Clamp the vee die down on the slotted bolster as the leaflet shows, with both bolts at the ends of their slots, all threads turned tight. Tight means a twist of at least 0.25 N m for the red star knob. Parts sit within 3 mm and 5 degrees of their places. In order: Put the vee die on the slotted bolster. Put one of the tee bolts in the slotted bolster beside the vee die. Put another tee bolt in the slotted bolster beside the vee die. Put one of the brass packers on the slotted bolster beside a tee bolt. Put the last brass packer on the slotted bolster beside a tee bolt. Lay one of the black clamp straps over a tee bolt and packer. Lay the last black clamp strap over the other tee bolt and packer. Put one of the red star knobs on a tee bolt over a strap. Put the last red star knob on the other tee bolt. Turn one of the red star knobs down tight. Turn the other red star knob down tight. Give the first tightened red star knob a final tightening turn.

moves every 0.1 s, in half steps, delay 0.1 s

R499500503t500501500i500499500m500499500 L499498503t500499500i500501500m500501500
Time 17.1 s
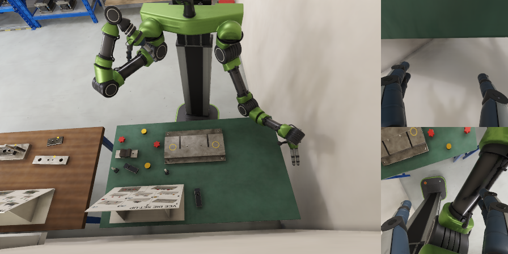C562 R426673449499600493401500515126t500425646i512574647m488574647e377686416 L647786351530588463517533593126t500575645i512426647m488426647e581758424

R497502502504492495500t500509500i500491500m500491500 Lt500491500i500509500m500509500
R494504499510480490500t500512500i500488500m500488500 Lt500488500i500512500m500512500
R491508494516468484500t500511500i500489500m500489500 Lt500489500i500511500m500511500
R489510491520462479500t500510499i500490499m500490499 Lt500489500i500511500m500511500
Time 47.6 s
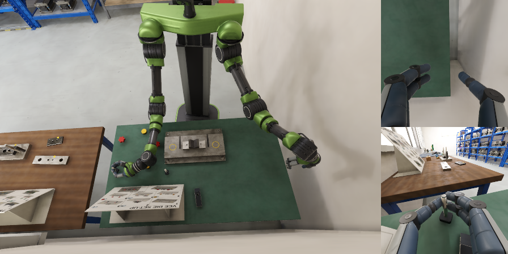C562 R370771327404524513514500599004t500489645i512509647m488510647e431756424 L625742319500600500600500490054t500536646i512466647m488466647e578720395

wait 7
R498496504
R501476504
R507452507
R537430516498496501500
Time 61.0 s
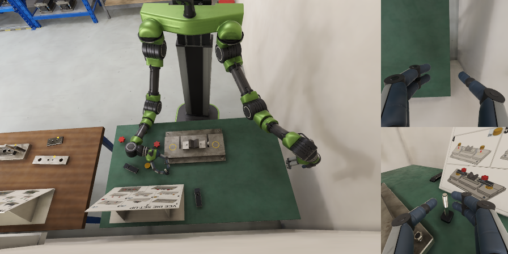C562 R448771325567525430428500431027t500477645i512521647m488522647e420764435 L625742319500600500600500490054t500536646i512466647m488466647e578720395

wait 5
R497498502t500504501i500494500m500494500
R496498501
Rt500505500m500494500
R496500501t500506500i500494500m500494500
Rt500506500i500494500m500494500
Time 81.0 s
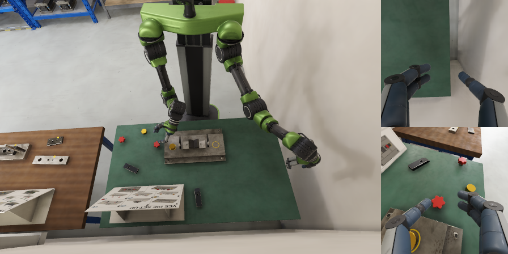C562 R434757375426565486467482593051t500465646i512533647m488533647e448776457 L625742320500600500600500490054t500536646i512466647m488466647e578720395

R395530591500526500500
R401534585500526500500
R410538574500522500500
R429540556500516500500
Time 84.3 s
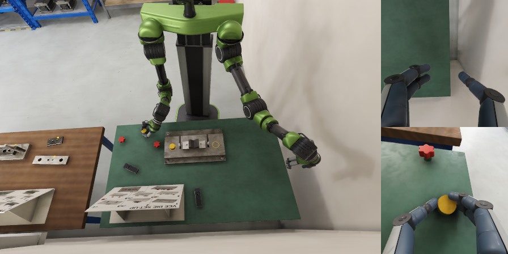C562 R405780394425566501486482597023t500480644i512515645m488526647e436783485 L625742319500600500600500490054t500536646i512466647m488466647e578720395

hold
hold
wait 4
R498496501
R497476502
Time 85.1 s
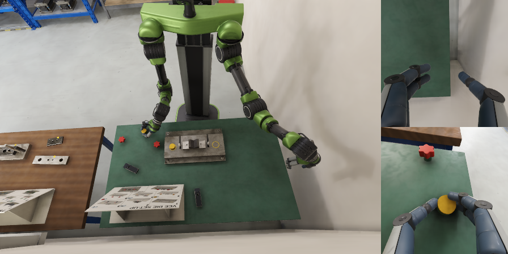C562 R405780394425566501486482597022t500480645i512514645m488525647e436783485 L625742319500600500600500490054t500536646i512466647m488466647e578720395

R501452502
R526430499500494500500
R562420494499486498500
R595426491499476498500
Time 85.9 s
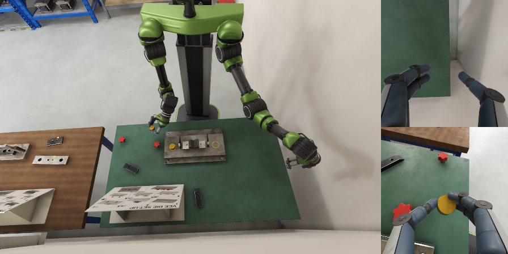C562 R426763391426566488469483594022t500480645i512514645m488525647e440782475 L625742319500600500600500490054t500536646i512466647m488466647e578720395

R640476489501466497500
R641480491501466497500
R642480492499466496500
R642482492499466496500
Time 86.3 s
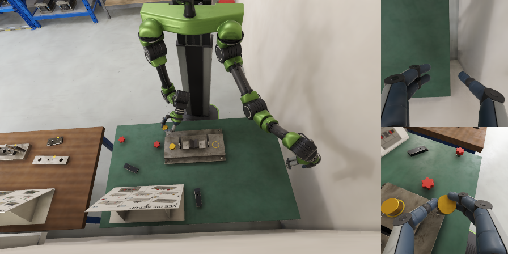C562 R448759389431567474452483586022t500480645i512514645m488525647e446780471 L625742319500600500600500490054t500536646i512466647m488466647e578720395

R642484492499466496500
R642484492501466497500
R642486492501466497500
R641486491498466497500
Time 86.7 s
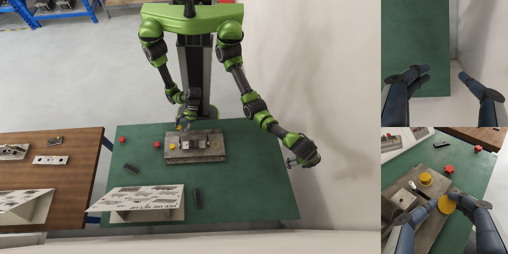C562 R472757387438568462436484576022t500480645i512514645m488525647e455778467 L625742319500600500600500490054t500536646i512466647m488466647e578720395

R641488491498466497500
R641490486498466497500
R640492485499468496500
R637496474499468496500t500510497i500497499m500482494
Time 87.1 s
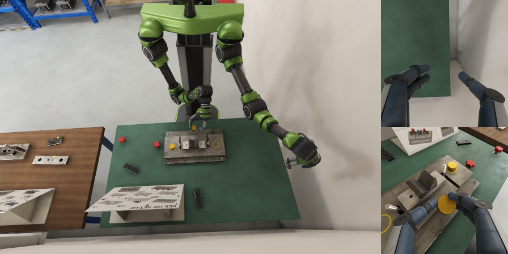C562 R495755385446568450423485563022t500480645i512514645m488525647e464775465 L625742319500600500600500490054t500536646i512466647m488466647e578720395

R634502466499470498500
R624514447498472501500
R607524429498476504500
R577536418499484506500
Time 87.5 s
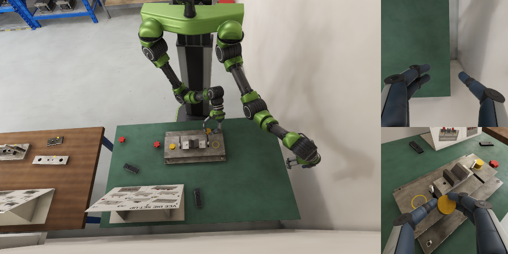C562 R517756378455568442414485550023t500480645i512514645m488525647e473770461 L625742319500600500600500490054t500536646i512466647m488466647e578720395

R548542418497492507500
R523548441
R506546467
R499534488
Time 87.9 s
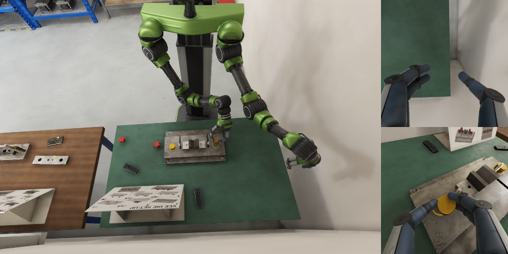C562 R526763366455566440413483546023t500480645i512514645m488525647e477766456 L625742319500600500600500490054t500536646i512466647m488466647e578720395

hold
hold
hold
hold
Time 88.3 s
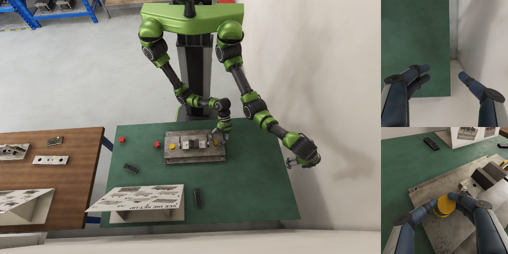C562 R526766365456566439413483545023t500480645i512514645m488525647e476767456 L625742320500600500600500490054t500536646i512466647m488466647e578720395

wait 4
R499500503501500502500
R500500500502500503500
R503502498503500505500
R503502498503500505500
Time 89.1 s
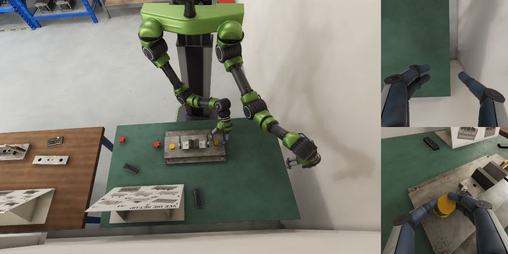C562 R526767365455566440413482545023t500480645i512514645m488525647e476767456 L625742319500600500600500490054t500536646i512466647m488466647e578720395

R503502498503500505500
R502504499
R501506502
R499508503
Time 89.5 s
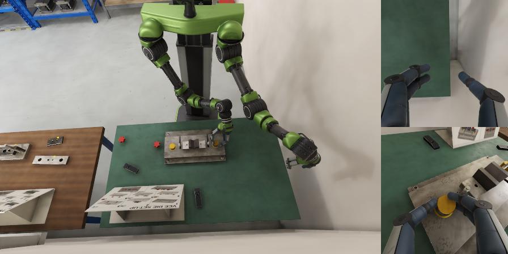C562 R526768364453566441413479545023t500480645i512514645m488525647e478766455 L625742319500600500600500490054t500536646i512466647m488466647e578720395

R498510504
R497508502
R498508501
hold
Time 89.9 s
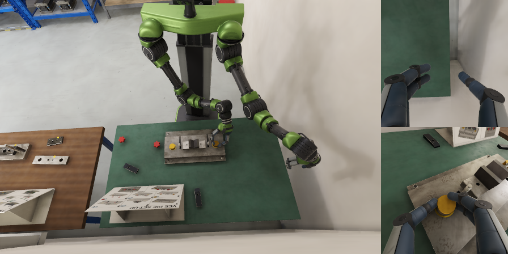C562 R526769364453566441413479545023t500480645i512514645m488525647e477766455 L625742319500600500600500490054t500536646i512466647m488466647e578720395

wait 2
Rt500505499i500499500m500491497
Rt500499500i500499500m500499500
Rt500498500i500502500m500501500
Rt500497500i500503500m500502500
Rt500496500i500505500m500503500
Rt500491500i500513501m500507500
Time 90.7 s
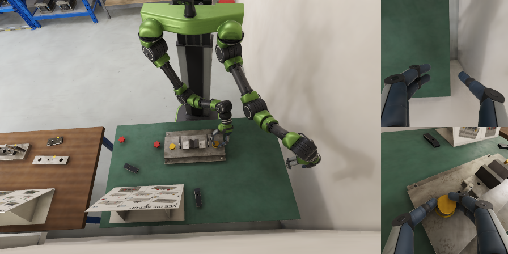C562 R527770364453566441413479545026t500478645i512516645m488527647e477766455 L625742320500600500600500490054t500536646i512466647m488466647e578720395

Rt500490500i500514501
Rt500489501m500502500
Rt500490501i500505501m500499499
hold
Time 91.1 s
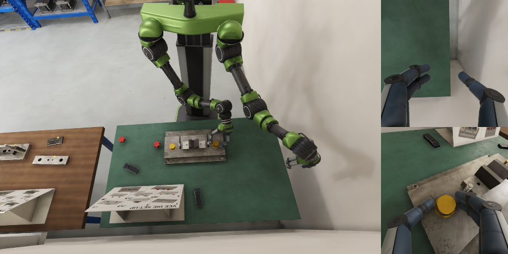C562 R526770364453566441413479545042t500471644i512529646m488532647e477766455 L625742320500600500600500490054t500536646i512466647m488466647e578720395

Rt500492501m500498500
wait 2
Rt500494502
R500490507
R503468512t500495502
R502436506503498498500
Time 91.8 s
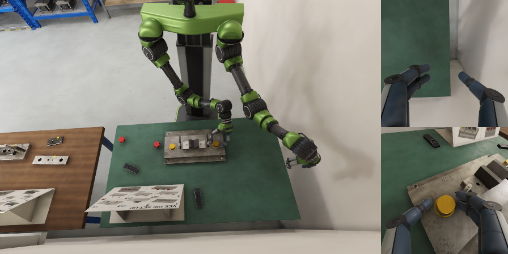C562 R527769365453566441413479545047t500465646i512530646m488530647e477766456 L625742320500600500600500490054t500536646i512466647m488466647e578720395

R492400488507494493500t500503500
R474392462513490487500t500505499
R454404429520488484500t500505499
R437440407528488484500
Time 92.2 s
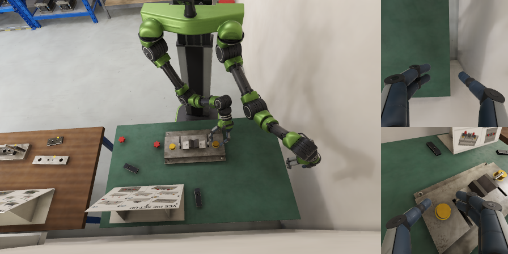C562 R525755362458570442411481541046t500467646i512530646m488530647e480762451 L625742320500600500600500490054t500536646i512466647m488466647e578720395

R425480394531490486500
R420514397531490486500
R421530406530492487500
R431534424525492490500
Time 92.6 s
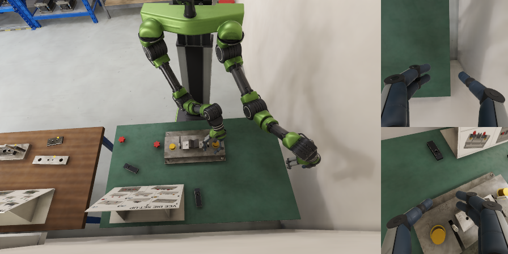C562 R514752345467582453407482533044t500468646i512530646m488530647e476754436 L625742319500600500600500490054t500536646i512466647m488466647e578720395

R446528442519494492500
R462520463513496494500
R479510480
hold
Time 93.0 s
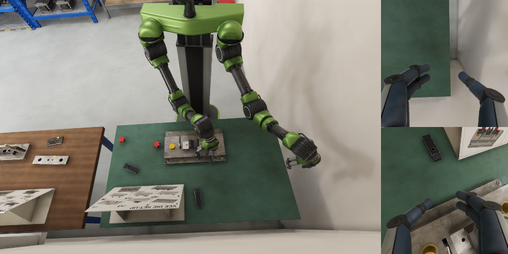C562 R506757336472588462406482528044t500468646i512530646m488530647e470750427 L625742319500600500600500490054t500536646i512466647m488466647e578720395

hold
hold
hold
B506497503
B516491509
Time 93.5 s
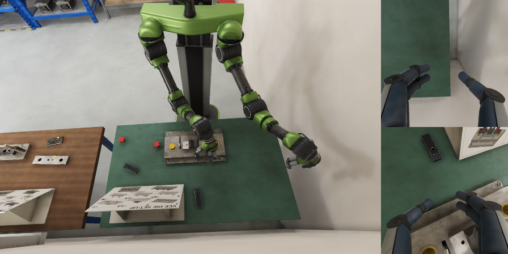C562 R506757335473588462405483527044t500468646i512530646m488530647e469750427 L625742320500600500600500490054t500536646i512466647m488466647e578720395

B528485517
B537481522
B544478525
B547475527
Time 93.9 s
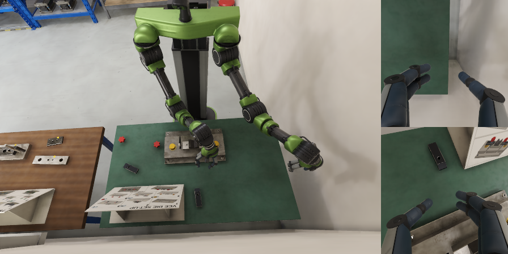C562 R506757324475588461404483522044t500468646i512530646m488530647e466750416 L626742315500600500600500496054t500536646i512466647m488466647e576720389

B548475528
R500496507 B545477527
B539480523
B531484518
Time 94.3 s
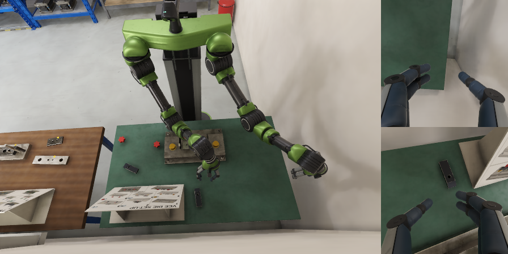C562 R509758307478589459403483515044t500468646i512530646m488530647e461750395 L629742307500600500600500504054t500536646i512466647m488466647e573720377

B521489512
hold
hold
hold
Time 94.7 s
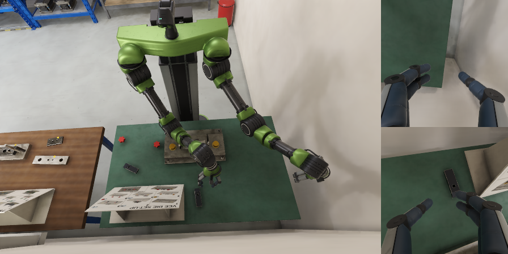C562 R510758300479589459402483512044t500468646i512530646m488530647e459750385 L630742304500600500600500506054t500536646i512466647m488466647e572721372

hold
hold
hold
hold
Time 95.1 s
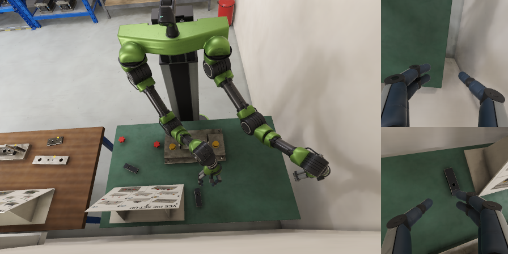C562 R510757301479588458402483512044t500468646i512530646m488530647e459750386 L630742305500600500600500506054t500536646i512466647m488466647e572720372

hold
hold
hold
hold
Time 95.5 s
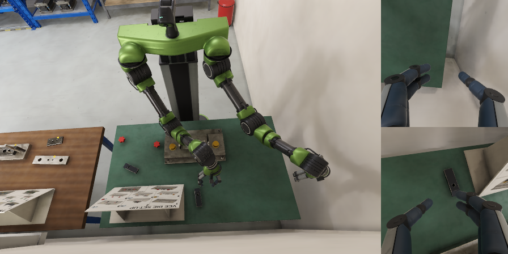C562 R510757301479588458402483512044t500468646i512530646m488530647e459750386 L630742305500600500600500506054t500536646i512466647m488466647e572720372

hold
R492504484511494495500
R487508467522486490500
R480510453531480486500
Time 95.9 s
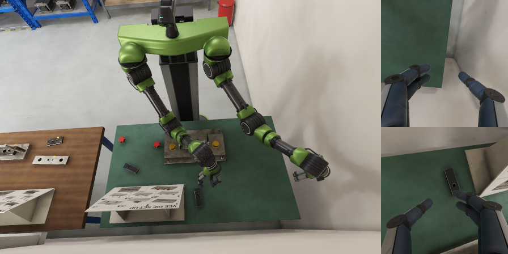C562 R510758300481590460402483510044t500468646i512530646m488530647e459749385 L630742305500600500600500506054t500536646i512466647m488466647e572720372

R475514449535478484500
R463516450535476481500
R452520451534478479500
R436524459528482481500
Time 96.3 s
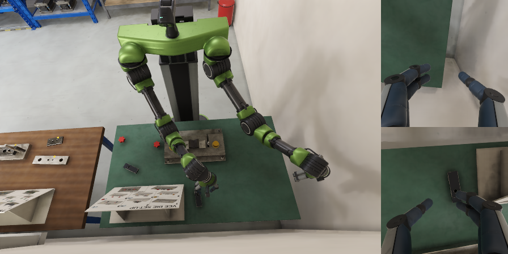C562 R506761292493597477400491495044t500468646i512530646m488530647e455741375 L630742305500600500600500506054t500536646i512466647m488466647e572720372

R430528468520488486500
R444534482510492490500
R468536493
R487530499
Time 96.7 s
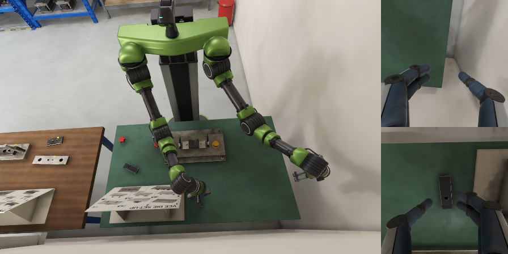C562 R497766287501599487401500488044t500468646i512530646m488530647e447737368 L630742305500600500600500506054t500536646i512466647m488466647e572720372

R497516502500500500500
hold
hold
hold
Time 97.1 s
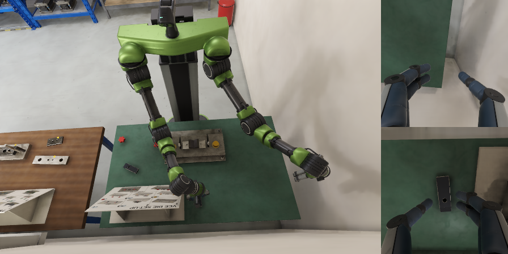C562 R496769287502599488401500487044t500468646i512530646m488530647e446738368 L630742305500600500600500506054t500536646i512466647m488466647e572720372

hold
R499514503
R502530503
R503546505
R501550504
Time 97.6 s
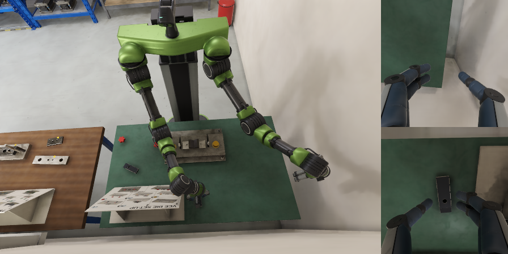C562 R496771287502599488401500487044t500468646i512530646m488530647e446739369 L630742305500600500600500506054t500536646i512466647m488466647e572720372

R501544504
R498536504
hold
hold
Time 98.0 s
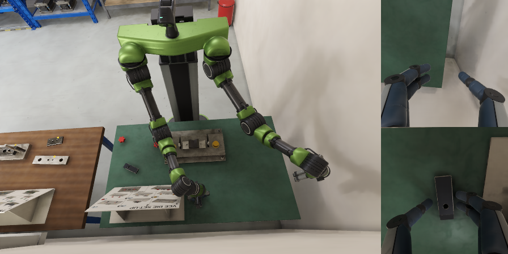C562 R497779287501599488401500487044t500468646i512530646m488530647e446741370 L630742305500600500600500506054t500536646i512466647m488466647e572720372

R497502502
hold
hold
Rt500509500i500492500m500491500
Rt500503499i500499500m500498499
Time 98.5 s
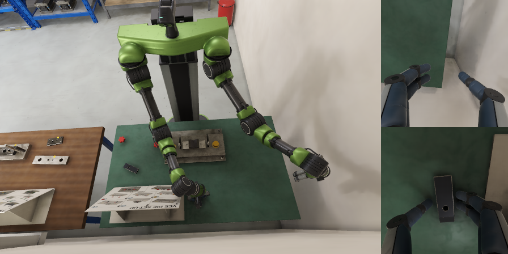C562 R497780287501599488401500487044t500468646i512530646m488530647e446741370 L630742305500600500600500506054t500536646i512466647m488466647e572720372

R499500503t500508498i500495499m500494499
Rt500513496i500490498m500489497
R499498503t500517495i500486497m500486497
Rt500513496i500489497m500488497
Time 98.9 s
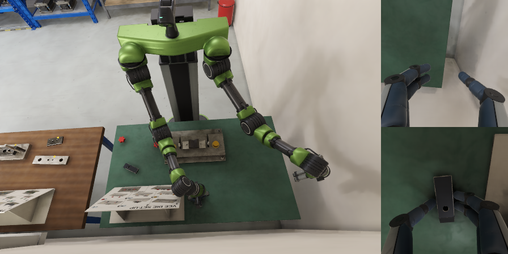C562 R497780287501599488401500487030t500477644i512524646m488524646e446741370 L630742305500600500600500506054t500536646i512466647m488466647e572720372

Rt500513496i500489497m500487497
Ri500489497
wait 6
R498484501
R496460501
R512436511500498500500
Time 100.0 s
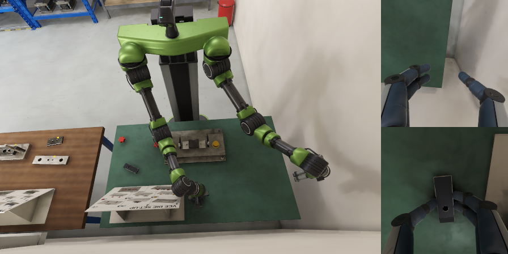C562 R497780287501599488401500487027t500479644i512523646m488522646e446741370 L630742305500600500600500506054t500536646i512466647m488466647e572720372

R542420527500494500500
R577426552500488500500
R600446572500482500500
R605472586500478500500
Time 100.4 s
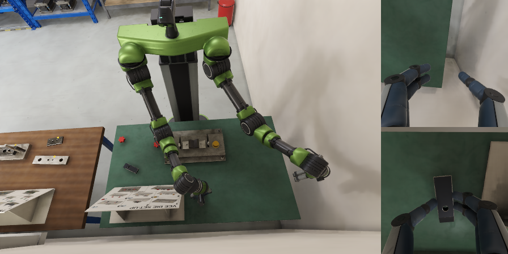C562 R502770290502599488401500485027t500478644i512522646m488522646e449739370 L630742305500600500600500506054t500536646i512466647m488466647e572720372

R597490586500476500500
R581500576500478500500
R563502561500482500500
R542502544
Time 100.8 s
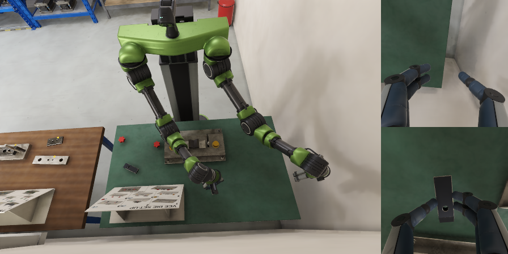C562 R519767303503599488404499473027t500478644i512522646m488522646e457740375 L630742305500600500600500506054t500536646i512466647m488466647e572720372

R522498526501494497500
hold
hold
hold
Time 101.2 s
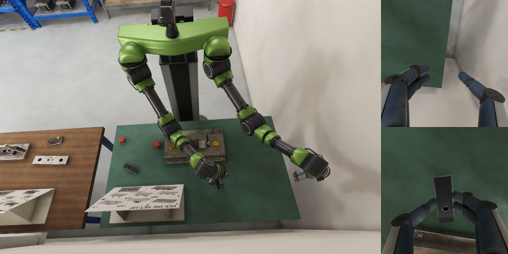C562 R524768308504599488405500468027t500478644i512522646m488522646e459741377 L630742305500600500600500506054t500536646i512466647m488466647e572720372

hold
L498496504
R497490502e502486496 L498490504e501488497
R497480502e502478496 L498482504e501480497
R497470502e502466496 L498470504e501468497
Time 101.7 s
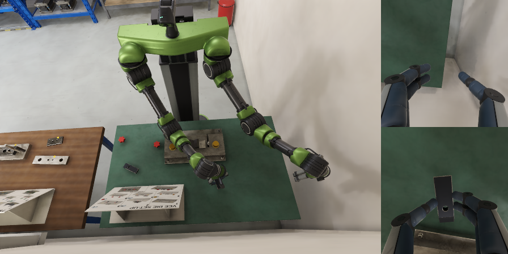C562 R524767308504599489405500468027t500478644i512522646m488522646e459741377 L630741305500600500600500506054t500536646i512466647m488466647e572720372

R497460502e502458496 L498462504e501458497
R498450504e502448496 L498452504e501450497
R498442504e502442496 L497444502e501442497
R499434503e504436495 L497434502e501436497
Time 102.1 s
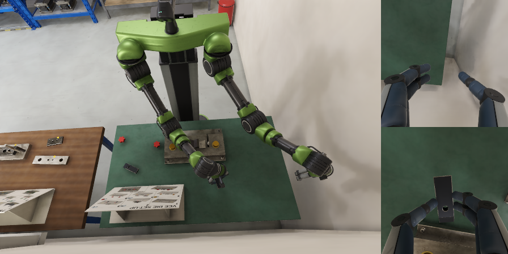C562 R524761308504599489405500468027t500478644i512522646m488522646e459735377 L630735305500600500600500506054t500536646i512466647m488466647e572715372

R498430501e504434495 L497432502e502434496
R497432502e504434495 L498432504e502434496
R497434502e502436496 L498434504e501434497
R497436502e502436496 L498438504e501436497
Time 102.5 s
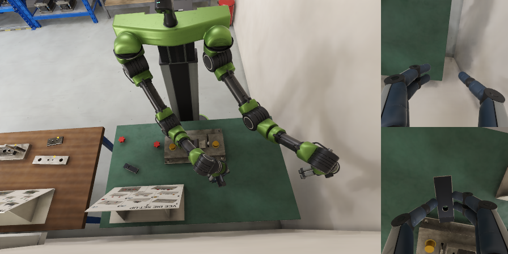C562 R524751308504599489405500468027t500478644i512522646m488522646e460726377 L630725305500600500600500506054t500536646i512466647m488466647e572706372

R498442504e502438496 L495442503e501440497
R498442504e502438496 L495444503e501440497
R498440504e502438496 L497442502e501438497
R497440502e502438496 L498442504e501438497
